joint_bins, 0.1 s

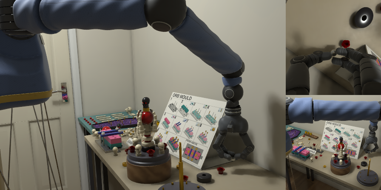R joints 88 53 -116 83 -63 2 -10, 794 -514 61, 0 0 -100, -65 76 0, 4, tips 0 -16 159, 15 15 160, -15 6 159. Torso joints 839. Base. Camera 53 -1442 505, 37 92 -15, 92 -38 -5

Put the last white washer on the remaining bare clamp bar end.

130 132 129 139 125 124 134 0 128 128 128 128 128 128 128 128 128 128 128 128 128
